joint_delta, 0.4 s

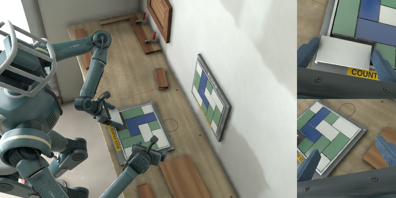R joints 53 53 -48 103 -88 60 -26, 525 -156 152, 34 67 -65, 89 -45 0, 104. L joints 89 22 -117 132 -141 97 130, 382 94 49, 64 15 -75, 23 -97 -1, 98. Torso joints 266. Base. Camera 381 -977 1562, 9 60 -79, 99 -12 2

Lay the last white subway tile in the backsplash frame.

L493495502467494472482491 B500500500
